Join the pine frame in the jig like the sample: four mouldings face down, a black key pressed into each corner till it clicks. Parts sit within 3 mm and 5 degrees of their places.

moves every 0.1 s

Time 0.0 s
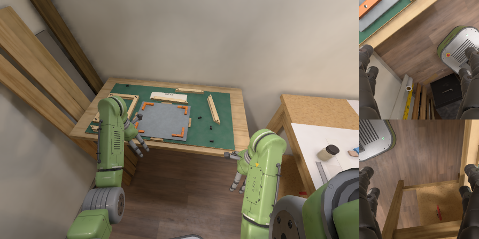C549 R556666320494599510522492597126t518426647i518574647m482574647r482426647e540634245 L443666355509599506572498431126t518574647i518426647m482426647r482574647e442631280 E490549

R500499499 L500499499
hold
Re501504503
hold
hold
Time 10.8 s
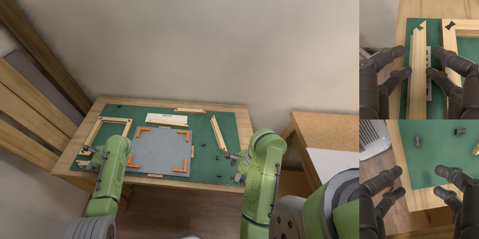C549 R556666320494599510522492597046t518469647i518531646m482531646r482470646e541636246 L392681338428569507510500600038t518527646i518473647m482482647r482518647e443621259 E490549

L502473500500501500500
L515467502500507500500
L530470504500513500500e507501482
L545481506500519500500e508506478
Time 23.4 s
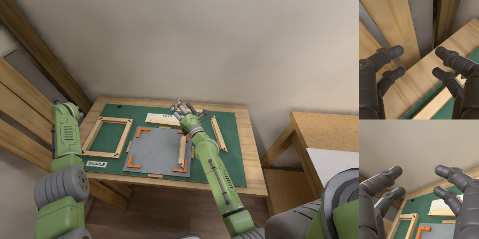C549 R498634385462506592571566525046t518469647i518531646m482531646r482469646e542630251 L356657389449567554573500569044t518530646i518470647m482470647r482530647e421611286 E490549

R501514507489489471500
R506512503490490474500
R511512501490491475500e498494514
R515512499490493477500e499495513
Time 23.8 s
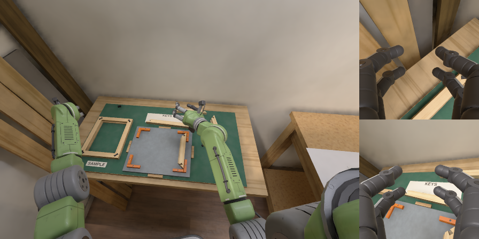C549 R500640386457533584587540528046t518469647i518531646m482531646r482469646e541626257 L356657389449567554573501569044t518530646i518470647m482470647r482530647e421610285 E490549

R519511497491494478500
R522509496491495479500
R523509495491496481500
R523506495492497483500
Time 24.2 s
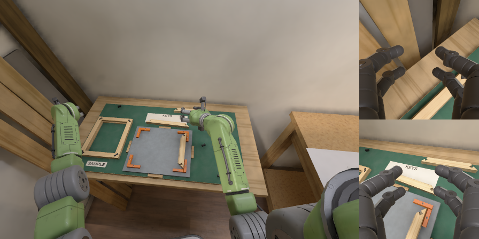C549 R509645385465554576593519530046t518469647i518531646m482531646r482469646e541623261 L356657389449567554573500569044t518530646i518470647m482470647r482530647e421611285 E490549

R522505494492497485500e500497509
R521504494493498487500e500501507 Le499495502
R519503494494499489500
R517501495495499491500
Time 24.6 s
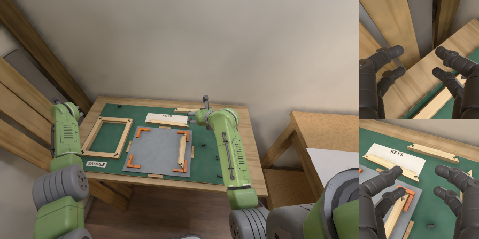C549 R518647382473567570595505532046t518469647i518531646m482531646r482469646e541622263 L356657389449567554573501569044t518530646i518470647m482470647r482530647e421610285 E490549

R513502495496499493500
R509500497497499495500
R506500498498500497500
hold
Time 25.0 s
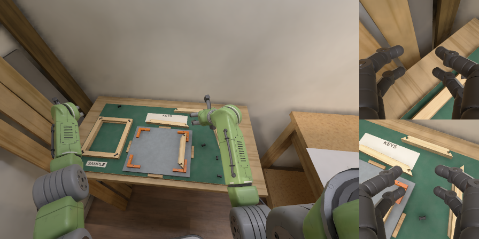C549 R521648382477571567595500533046t518469647i518531646m482531646r482469646e541621264 L356657389449567554573501569044t518530646i518470647m482470647r482530647e421610285 E490549

hold
hold
R507506506501502500500 L505498486500502500500
R515514513501503500500 L510498471500504500500
R524521518501505501500 L515499458500507499500
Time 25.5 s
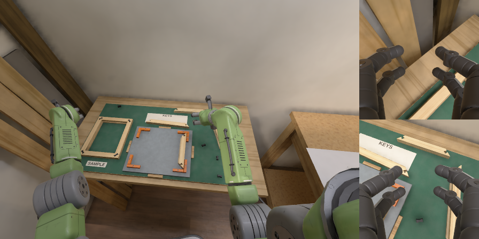C549 R524651384479571568595500530046t518469647i518531646m482531646r482469646e542622266 L358657384450567555574500567044t518530646i518470647m482470647r482530647e423612279 E490549

R529524518502506501500 L517498452500508499500
R534528514502507501500 L518498450499508500500
R536530507502508500500 L518498451499508500500
R537530498502508500500 L515499458499507499500
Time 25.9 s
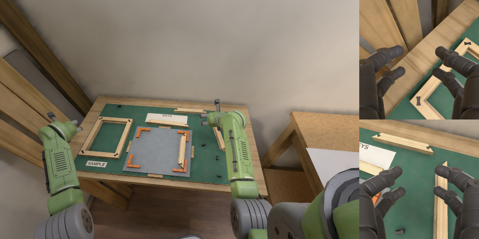C549 R537662391484569571598500522046t518469647i518531646m482531646r482469646e543625269 L365656365457568560581500558044t518530646i518470647m482470647r482530647e430618261 E490549

R535527491503507500500 L511499467500505499500
R530523487502506500500 L506499481500503500500
R522516488502505500500
R512509493 L500500499
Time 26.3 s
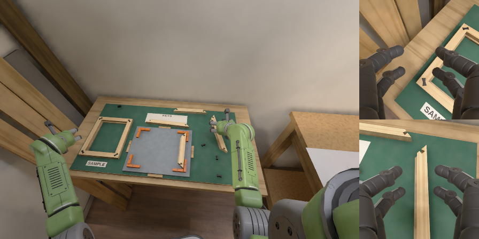C549 R549671387490567574599500513046t518469647i518531646m482531646r482469646e544628265 L367656357460568562584500554044t518530646i518470647m482470647r482530647e433619253 E490549

hold
R500500499
hold
hold
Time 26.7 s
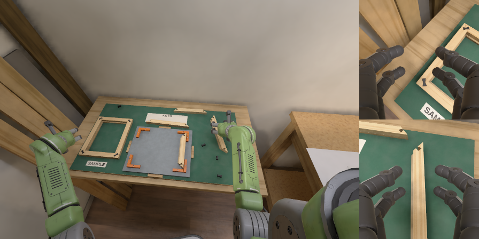C549 R550672386491567574599500513046t518469647i518531646m482531646r482469646e544629263 L368656357460568562584500554044t518530646i518470647m482470647r482530647e433619252 E490549

hold
L500499498
L500499498
hold
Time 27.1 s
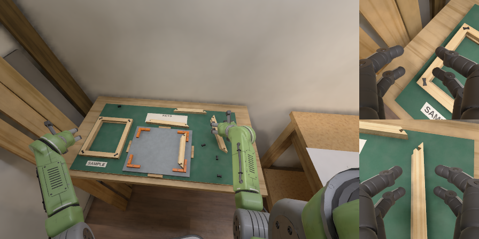C549 R550672386491567574599500513046t518469647i518531646m482531646r482469646e544629264 L367656356460568562584500554044t518530646i518470647m482470647r482530647e433619253 E490549

hold
R501507501t500501500i500499500m500499500r500501500
R501514502t500507498i500490498m500490498r500510498
R500517501499500500500t500502500i500498500m500498500r500502500
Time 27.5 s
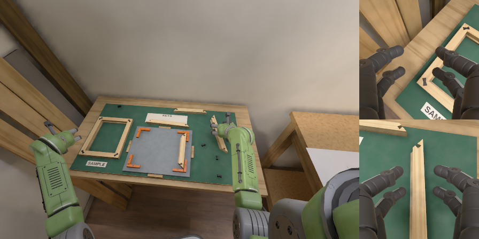C549 R550676387491567574599500513039t518472646i518527646m482527646r482474646e544629264 L367656356460568562584500554044t518530646i518470647m482470647r482530647e433619253 E490549

R500515500t500505499i500493499m500493499r500507499
R500512499t500512497i500484496m500484496r500516496
R501508499t500500501i500502501m500502501r500498501
R500504499t500497501
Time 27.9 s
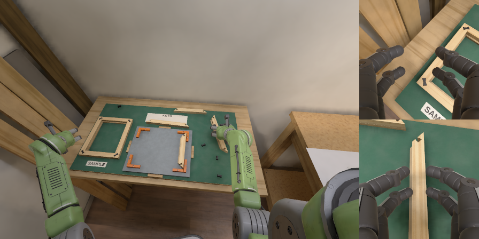C549 R550681387491567573599500513026t518478645i518520645m482520645r482480645e544630265 L367656356460568562584500554044t518530646i518470647m482470647r482530647e434619252 E490549

R500502498m500511503r500489503
Ri500505501m500505501r500495501
hold
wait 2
Rm500491500r500509500
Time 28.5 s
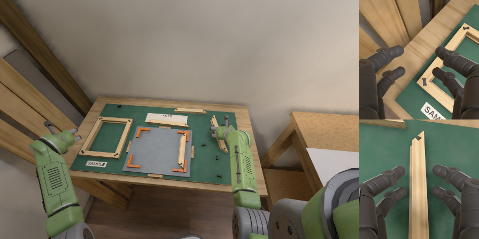C549 R550681387491567573599500513039t518473646i518527647m482528647r482472647e544631265 L367656356460568562584500554044t518530646i518470647m482470647r482530647e433619252 E490549

hold
Rm500491500r500509500
Rm500494500r500506500
hold
Rm500495499r500504499
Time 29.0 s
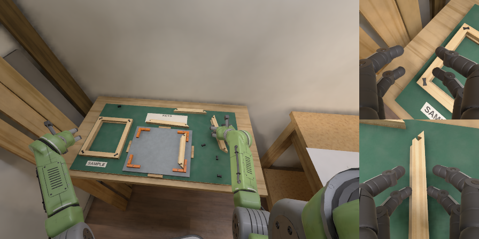C549 R550681387491567573599500513039t518473646i518527647m482518647r482482647e544631265 L367656356460568562584500554044t518530646i518470647m482470647r482530647e433619252 E490549

Rm500493498r500506498
Rm500491497r500508497
Rm500489497r500510497
Rm500488496r500512496
Rm500487496
hold
R500497499
R500484499
R498471499500498500500
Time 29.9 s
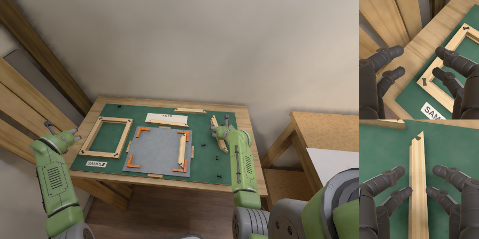C549 R550679387491567573599500513039t518473646i518527647m482517647r482482647e544630265 L367656356460568562584500554044t518530646i518470647m482470647r482530647e433619252 E490549

R484467499500491500500
R468471498500483500500
R452482498500476500500
R443492498500471501500
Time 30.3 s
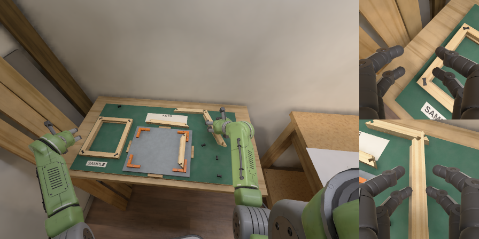C549 R538668387476567570595500532039t518473646i518527647m482517647r482482647e544627266 L367656356460568562584500554044t518530646i518470647m482470647r482530647e433619253 E490549

R439499498500469501500
R439500498500468501500
R438500498500468500500
R438500497500468500500
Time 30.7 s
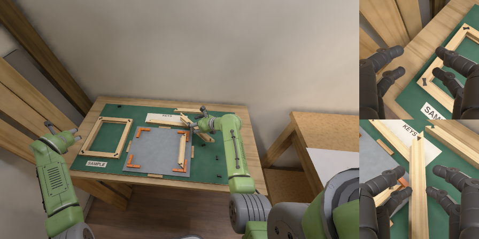C549 R512668386449567553572500569039t518473646i518527647m482517647r482482647e543626275 L367656356460568562584500554044t518530646i518470647m482470647r482530647e433619252 E490549

R438500497500468501500
R438501497500468501500
R441503498500469501500
R445505498500472500500
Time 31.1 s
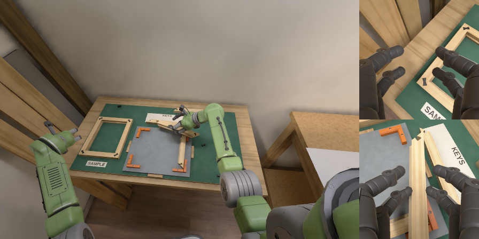C549 R487669385431567526536500593039t518473646i518527647m482517647r482482647e538622291 L368656356460568562584500554044t518530646i518470647m482470647r482530647e434619252 E490549

R455505498500477500500
R466504497500483500500
R482502497500490501500
R494500498
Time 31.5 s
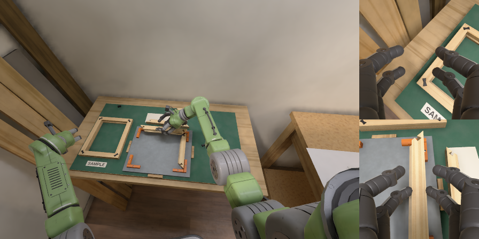C549 R472671383426567508511500599039t518473646i518527647m482517647r482482647e533617303 L368656356460568562584500554044t518530646i518470647m482470647r482530647e434619252 E490549

hold
R501498499500500500500
hold
R501500499
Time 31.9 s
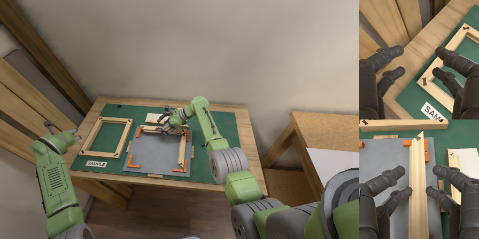C549 R472671384426567508510500599039t518473646i518527647m482517647r482482647e532616304 L367656356460568562584500554044t518530646i518470647m482470647r482530647e434619252 E490549

R501506499
R501511499501501499500
R501512498
R500509498
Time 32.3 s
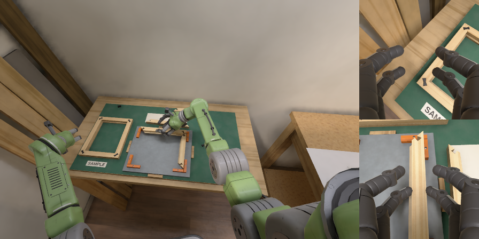C549 R472674383427568508511500599039t518473646i518527647m482517647r482482647e532618303 L368656356460568562584500554044t518530646i518470647m482470647r482530647e434619252 E490549

R500507497
R500506497
R501505497
R501504498
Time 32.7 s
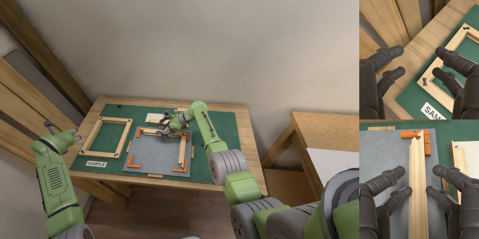C549 R472677383427568509511500599039t518473646i518527647m482517647r482482647e532619303 L368656356460568562584500554044t518530646i518470647m482470647r482530647e434619252 E490549

R501503499
R501502499
hold
hold
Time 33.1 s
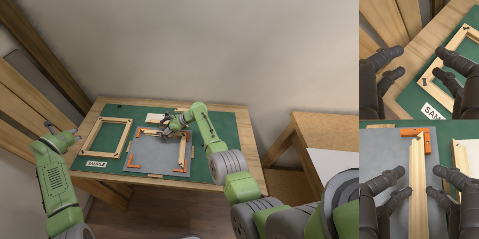C549 R472678383427568509511500599039t518473646i518527647m482517647r482482647e532619303 L368656356460568562584500554044t518530646i518470647m482470647r482530647e434619252 E490549

hold
Rm500499500r500501500
R501498499m500499500r500501500
Rt500499500i500501500m500501500r500499500
R500497499t500498500i500502500m500501500r500499500
R500495499t500497500i500503500m500502499r500498499
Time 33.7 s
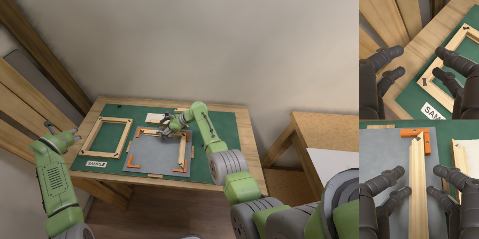C549 R472678383427568509511500599041t518472646i518528647m482519648r482480647e532619303 L368656356460568562584500554044t518530646i518470647m482470647r482530647e434619252 E490549

R500492499t500496500i500504500m500503499r500497499
R501483498m500508499r500492499
R502475496t500499500i500501500m500511500r500491500
R508476483500500499500t500501500i500499500m500509500
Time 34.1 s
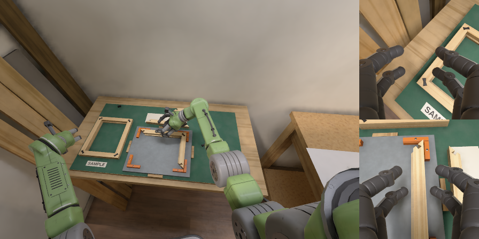C549 R472671382427568509511499599047t518469646i518531647m482527647r482473647e533618301 L368656356460568562584500554044t518530646i518470647m482470647r482530647e434619252 E490549

R514484469500501497500m500505500
R517492459499502496500
R518496457499502496500
R516499463499501497500
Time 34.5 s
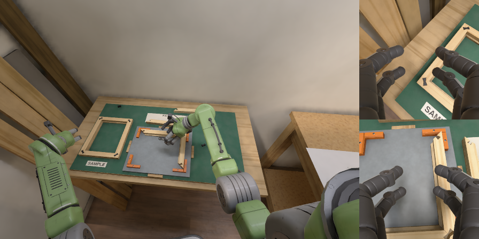C549 R479668367431572511514499599045t518470646i518530647m482530647r482470647e536621286 L368656356460568562584500554044t518530646i518470647m482470647r482530647e434619252 E490549

R512500472499501498500
R507500484
hold
hold
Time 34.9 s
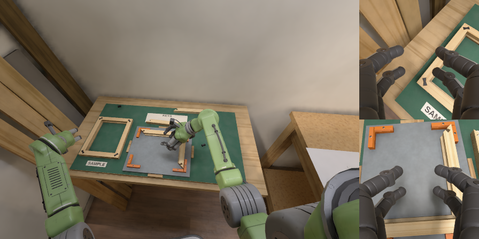C549 R481668361432573511515499599045t518470646i518530647m482530647r482470647e537623278 L368656356460568562584500554044t518530646i518470647m482470647r482530647e434619253 E490549

hold
hold
hold
B503500500
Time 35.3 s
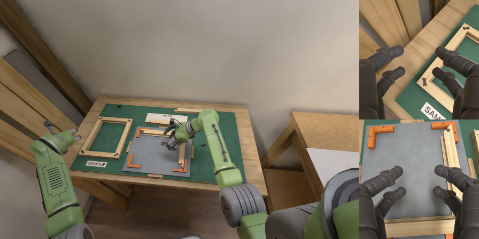C549 R481668361432573511515500599045t518470646i518530647m482530647r482470647e537622278 L368656356460568562584500554044t518530646i518470647m482470647r482530647e434619252 E490549

B511500500
B522499500
B534498500
B543498499
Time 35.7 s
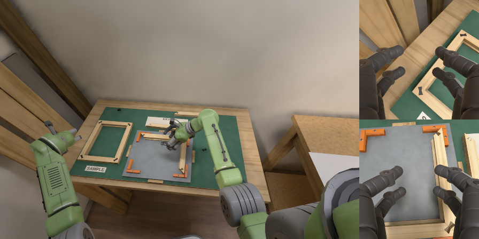C549 R481667362432572511515499599045t518470646i518530647m482530647r482470647e538623279 L367656358460568562584500554044t518530646i518470647m482470647r482530647e434619253 E490549

R500503505 B550498499
B552498499
B552497500
B547498500
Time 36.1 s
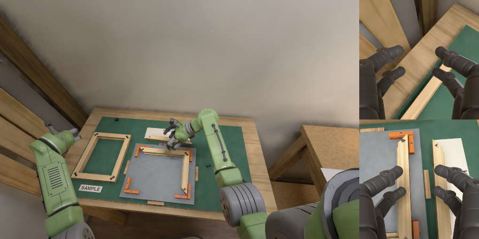C550 R481668361432573510515500599045t518470646i518530647m482530647r482470647e538622275 L368657356460568561584500554044t518530646i518470647m482470647r482530647e434619249 E490549

B541498500
B532499499
B521499499
hold
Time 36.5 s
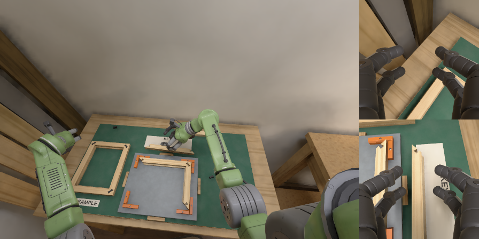C550 R481668360432573510515500599045t518470646i518530647m482530647r482470647e538622275 L368656355460568562584500554044t518530646i518470647m482470647r482530647e434619249 E490549

hold
hold
hold
hold
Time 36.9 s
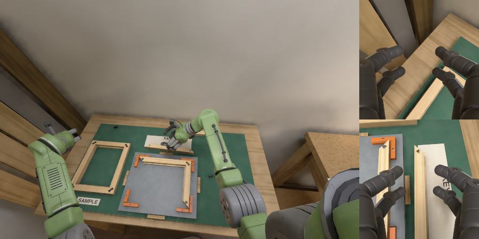C549 R481667361432572511515499599045t518470646i518530647m482530647r482470647e537623279 L367656357460568562584500554044t518530646i518470647m482470647r482530647e434619253 E490549

hold
hold
hold
hold
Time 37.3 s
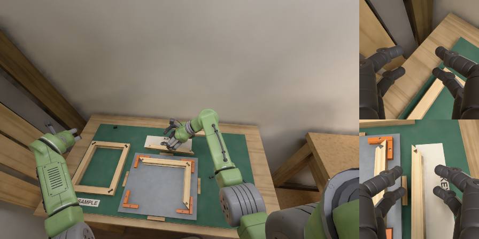C550 R481668361432573510515500599045t518470646i518530647m482530647r482470647e538622278 L368657356460568562584500554044t518530646i518470647m482470647r482530647e434619252 E490549

hold
hold
E507507
E526526
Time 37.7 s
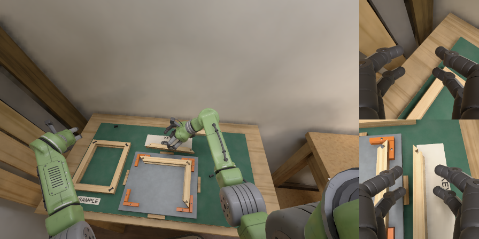C550 R483667362432573511516500599045t518470646i518530647m482530647r482470647e538622278 L369656358461568562585500553044t518530646i518470647m482470647r482530647e434619253 E491550

E546546
E554554
E541541
hold
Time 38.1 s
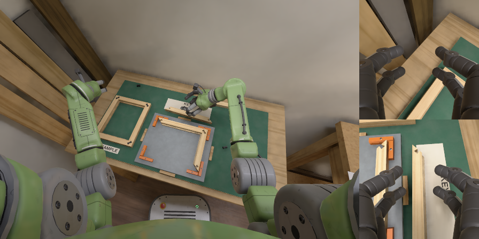C561 R507664364435573524534500594045t518470646i518530647m482530647r482470647e546619272 L395653382473568568593500536044t518530646i518470647m482470647r482530647e439615267 E502561

hold
hold
hold
hold
hold
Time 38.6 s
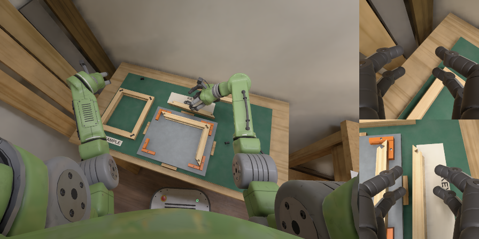C562 R509664364436573525536500593045t518470646i518530647m482530647r482470647e547619271 L397652384474568569594500535044t518530646i518470647m482470647r482530647e440615268 E503562

R501506499t500502500i500497500m500497500r500503500
R501513498t500505500i500495500m500495500r500505500
R501518498i500495500m500495500
R501517499t500501500i500499500m500499500r500501500
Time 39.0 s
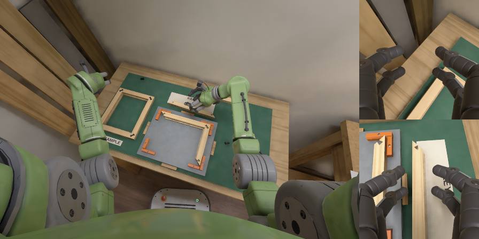C562 R509668364436573525536500593037t518474646i518527647m482526647r482474647e547620271 L397652384474568569594500535044t518530646i518470647m482470647r482530647e440615268 E503562

R501517499t500506499i500491498m500491498r500509498
R501515499t500501500i500499500m500499500r500501500
R500512498t500504499i500494498m500493498r500506498
R500508499t500499501i500502501m500503501r500497501
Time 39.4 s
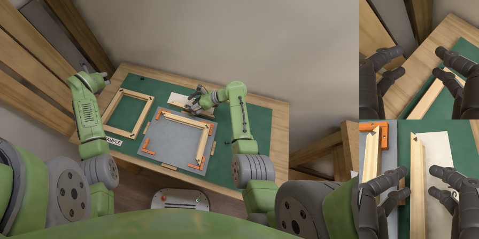C562 R510675364436573525536500593030t518476646i518522646m482522646r482478646e547622272 L397652384474568569594500535044t518530646i518470647m482470647r482530647e440615268 E503562

R501505500
R502503502i500503501
R502503502
R502502502
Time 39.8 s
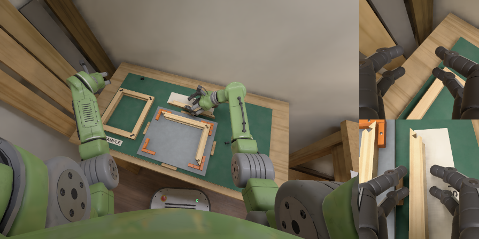C562 R510677365436573525536500593033t518476647i518524647m482524647r482476647e547622273 L397652384474568569594500535044t518530646i518470647m482470647r482530647e440615268 E503562

R501501502
hold
hold
hold
Rm500492500r500508500
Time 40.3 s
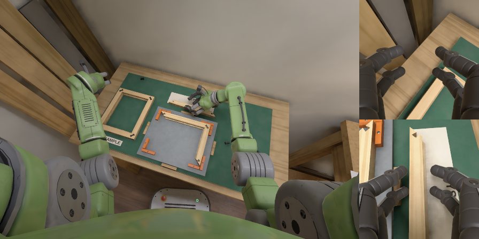C562 R510677366436573525536500593033t518476647i518524647m482524647r482475647e547622273 L397652384474568569594500535044t518530646i518470647m482470647r482530647e440615268 E503562

hold
Rr500508500
Rr500510499
Rm500496499r500511498
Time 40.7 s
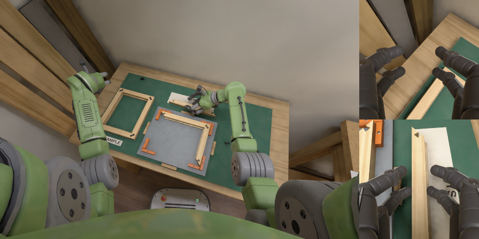C562 R510677366436573525536500593033t518476647i518524647m482519647r482481647e547622273 L397652384474568569594500535044t518530646i518470647m482470647r482530647e440615268 E503562

Rm500493498r500512497
Rm500490497r500512496
Rm500487496r500510496
Rm500486495r500509496
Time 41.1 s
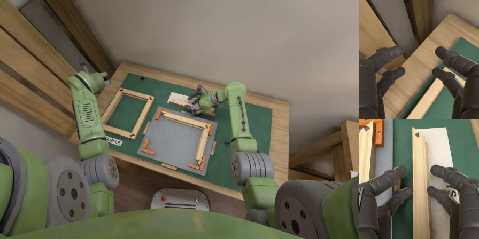C562 R510677366436573525536500593033t518476647i518524647m482519647r482484648e547622273 L397652384474568569594500535044t518530646i518470647m482470647r482530647e440615268 E503562

Rr500507497
hold
hold
R501485498
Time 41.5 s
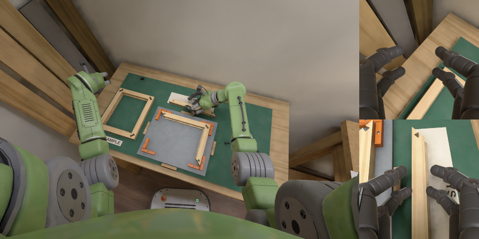C562 R510677366436573525536500593033t518476647i518524647m482517647r482482647e547622273 L397652384474568569594500535044t518530646i518470647m482470647r482530647e440615268 E503562

R500471496
R495465486
R489471472
R485481459500499500500
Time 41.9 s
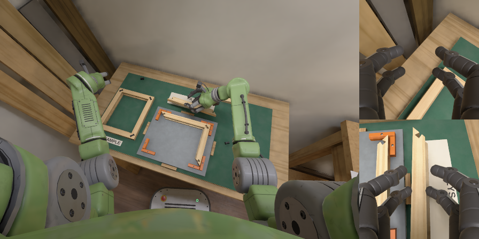C562 R508666360436573525536499593033t518476647i518524647m482517647r482481648e546620267 L397652384474568569594500535044t518530646i518470647m482470647r482530647e440615268 E503562

R482492452
R480499448500498501500
R480500448
R481500449
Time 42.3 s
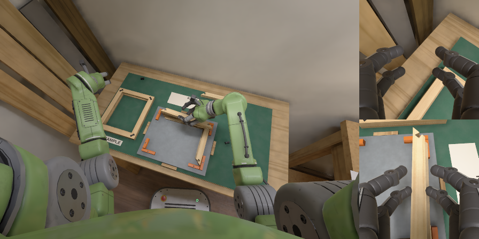C562 R501664341436573525535499594033t518476647i518524647m482517647r482481648e545620248 L397652384475568569594500535044t518530646i518470647m482470647r482530647e440615268 E503562

R481500449499499501500
R481501448499498501500
R481502448
R481504449
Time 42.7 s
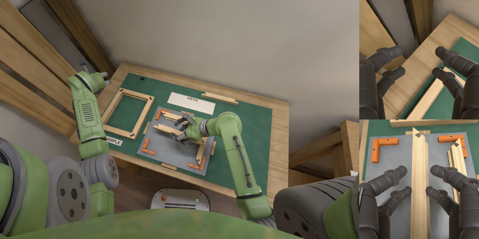C562 R493664320435572523534500594033t518476647i518524647m482517647r482481648e548618229 L397652384474568569594500535044t518530646i518470647m482470647r482530647e440615269 E503562

R482506451500498500500
R485506458
R489505467
R494503481
